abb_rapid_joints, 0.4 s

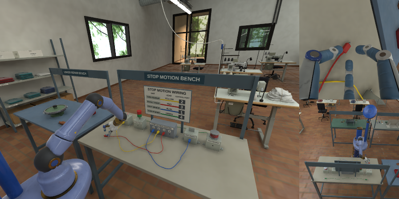R joints 9 51 8 90 -134 -58 108, 558 140 917, -7 69 -72, 82 44 35, 32, tips 0 -24 147, 21 12 146, -21 12 147. Torso joints 581. Base. Camera -165 -641 1604, 83 41 -37, 42 -91 -5
MoveAbsJ [9.1,51.2,7.5,90.1,-133.9,-58.0,108.2], vmax, fine, tool0;
g_MoveTo 31.8;
Set_thumb [0.0,-23.7,146.8];
Set_index [21.0,11.9,146.3];
Set_middle [-20.6,12.0,146.5];
Set_torso [580.9];
Set_base [0.0,0.0,0.0];

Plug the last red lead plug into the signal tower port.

MoveAbsJ [7.1,55.0,7.4,84.9,-136.3,-60.5,107.7], vmax, fine, tool0;
Set_index [21.1,11.9,146.3];
Set_middle [-20.7,12.0,146.5];
Set_base [0.1,0.0,0.0];
